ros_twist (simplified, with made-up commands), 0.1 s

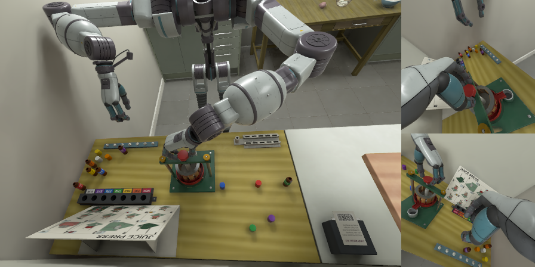R 539 -352 346, -1 0 -100, 100 -2 -1, 40, tips 21 28 153, 34 89 155, 9 88 154. L 709 -105 258, 0 -1 -100, 0 100 -1, 42, tips 22 -28 154, 34 -90 154, 9 -91 155. Base. Camera 1045 54 899, -55 -12 -82, -2 99 -13

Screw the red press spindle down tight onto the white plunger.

right_twist: {linear: {x: 0.000, y: 0.000, z: 0.000}, angular: {x: 0.00, y: 0.00, z: 0.00}}
right_gripper: {position: 0.041}
right_thumb: {thumb_x: 0.000, thumb_y: 0.000, thumb_z: 0.000}
right_index: {index_x: 0.000, index_y: 0.000, index_z: 0.000}
right_middle: {middle_x: 0.000, middle_y: 0.000, middle_z: 0.000}
left_twist: {linear: {x: 0.003, y: 0.000, z: 0.001}, angular: {x: -0.02, y: -0.07, z: 1.10}}
left_gripper: {position: 0.047}
left_thumb: {thumb_x: 0.008, thumb_y: 0.032, thumb_z: 0.001}
left_index: {index_x: 0.000, index_y: -0.022, index_z: 0.000}
left_middle: {middle_x: 0.000, middle_y: -0.029, middle_z: -0.001}
cmd_vel: {linear: {x: 0.000, y: 0.000}, angular: {z: 0.00}}
